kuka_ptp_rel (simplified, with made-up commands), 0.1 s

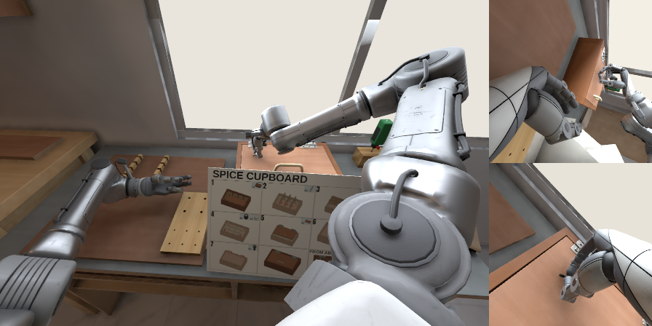R joints 78 99 -107 122 40 -48 94, 567 -516 115, 0 0 -100, 89 -45 0, 0, tips 18 41 123, 20 59 124, 7 47 71, -11 45 63. L joints 67 -2 -28 32 114 -87 49, 607 -210 135, -76 -56 33, -21 69 69, 24, tips 15 -30 134, 26 -70 135, 6 -70 136, -11 -44 71. Torso joints 681. Base. Head -41 39. Camera 121 -60 590, 58 -51 -63, -66 -76 0

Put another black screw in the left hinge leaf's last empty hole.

L: PTP_REL {A1 0.03, A2 -0.02, A3 0.01, A4 -0.07, A5 0.00, A6 -0.02, A7 -0.03}
L: GRIP(24.2)
